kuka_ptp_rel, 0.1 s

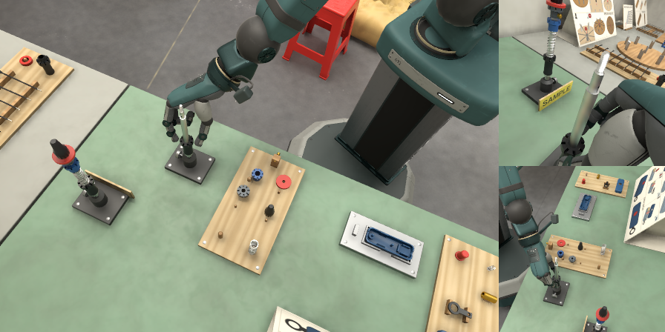R joints 20 31 111 -6 39, 642 -175 104, 34 28 -90, 64 -77 0, 18, tips 16 23 125, 15 70 125, 7 43 70. Torso joints 587. Camera 831 161 718, -35 -30 -89, -75 66 7

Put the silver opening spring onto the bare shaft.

PTP_REL {A1 0.00, A2 -1.41, A3 -0.17, A4 1.58, A5 0.00}
GRIP(18.5)
SET_middle({middle_x 0.0, middle_y -0.5, middle_z -1.4})
